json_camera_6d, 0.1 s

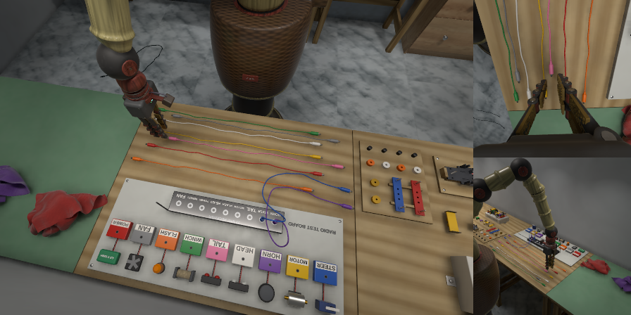R -251 -95 724, 1 42 91, -19 89 -41, 24. Base. Camera 680, -1 -42 -91
{"arm": {"position": [-0.251, -0.095, 0.724], "rotation": [0.981, 0.171, -0.095, -0.195, 0.891, -0.409], "gripper": 0.024}, "base": [0.000, 0.000, 0.000]}

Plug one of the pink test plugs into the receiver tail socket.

{"arm": {"position": [-0.235, -0.088, 0.735], "rotation": [0.982, 0.162, -0.092, -0.186, 0.893, -0.409], "gripper": 0.020}, "base": [0.000, 0.000, 0.000]}
